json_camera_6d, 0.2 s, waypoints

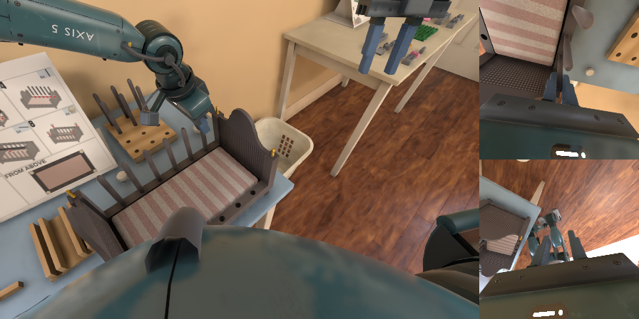R 240 -162 385, -1 79 61, 100 3 -2, 35. L -88 -78 522, 18 45 88, -70 -57 44, 11. Base. Head -12 52. Camera 503, 0 -61 -79
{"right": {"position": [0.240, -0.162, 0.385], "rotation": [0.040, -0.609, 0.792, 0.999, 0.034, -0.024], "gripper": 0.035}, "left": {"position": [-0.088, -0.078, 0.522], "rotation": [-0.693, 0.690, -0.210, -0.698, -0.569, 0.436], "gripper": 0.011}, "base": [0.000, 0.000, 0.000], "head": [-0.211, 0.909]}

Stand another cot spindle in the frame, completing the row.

{"right": {"position": [0.240, -0.162, 0.385], "rotation": [0.041, -0.610, 0.791, 0.999, 0.035, -0.024], "gripper": 0.035}, "left": {"position": [-0.088, -0.077, 0.523], "rotation": [-0.693, 0.690, -0.209, -0.698, -0.570, 0.434], "gripper": 0.000}, "base": [0.000, 0.000, 0.000], "head": [-0.211, 0.908]}
